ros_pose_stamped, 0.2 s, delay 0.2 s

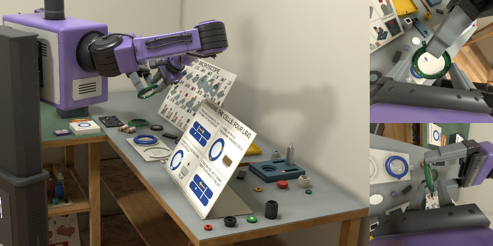R 466 -29 231, 6 70 -71, 7 70 71, 30. L 451 8 211, -6 -70 -71, -93 -22 29, 90. Base. Camera -912 -1469 742, 69 65 -31, 69 -72 4
right_pose: {position: {x: 0.4656, y: -0.0288, z: 0.2306}, orientation: {x: 0.042, y: 0.923, z: 0.382, w: 0.016}}
right_gripper: {position: 0.0297}
left_pose: {position: {x: 0.4507, y: 0.0082, z: 0.2110}, orientation: {x: 0.757, y: -0.530, z: 0.193, w: 0.330}}
left_gripper: {position: 0.0903}
base: {forward: 0.0000, left: 0.0000, turn_left: 0.000}

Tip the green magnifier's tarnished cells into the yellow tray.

right_pose: {position: {x: 0.4654, y: -0.0272, z: 0.2287}, orientation: {x: 0.041, y: 0.923, z: 0.383, w: 0.017}}
left_pose: {position: {x: 0.4504, y: 0.0082, z: 0.2112}, orientation: {x: 0.757, y: -0.530, z: 0.193, w: 0.330}}
left_gripper: {position: 0.0796}
